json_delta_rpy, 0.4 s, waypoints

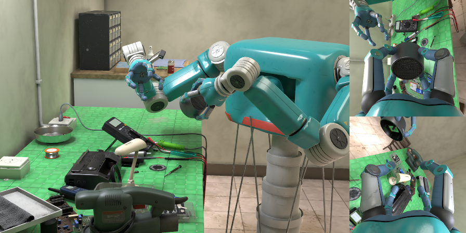R 497 -185 286, 40 84 -37, 91 -40 10, 70, tips 0 -42 123, 41 0 123, 0 41 123, -41 0 123. L 467 -2 263, -6 -85 -52, -95 20 -22, 61, tips 0 36 122, 37 0 122, 0 -38 122, -38 0 122. Camera 1438 967 572, -66 -71 -25, -74 67 2

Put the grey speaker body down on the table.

{"right": {"position": {"x": 54.5, "y": -36.9, "z": -70.8}, "rotation": {"roll": -7.7, "pitch": 15.9, "yaw": -16.7}, "grip": 0.56, "thumb": {"thumb_x": 0.0, "thumb_y": -0.2, "thumb_z": 0.0}, "index": {"index_x": 0.4, "index_y": 0.0, "index_z": 0.0}, "middle": {"middle_x": 0.0, "middle_y": 0.3, "middle_z": 0.0}, "ring": {"ring_x": -0.3, "ring_y": 0.0, "ring_z": 0.0}}, "left": {"position": {"x": 4.5, "y": -12.2, "z": -63.3}, "rotation": {"roll": 27.4, "pitch": -5.1, "yaw": 2.9}, "grip": 0.37, "thumb": {"thumb_x": 0.0, "thumb_y": -36.9, "thumb_z": -19.0}, "index": {"index_x": -51.9, "index_y": 0.0, "index_z": -37.8}, "middle": {"middle_x": 0.0, "middle_y": 52.9, "middle_z": -36.1}, "ring": {"ring_x": 52.6, "ring_y": 0.0, "ring_z": -36.7}}}
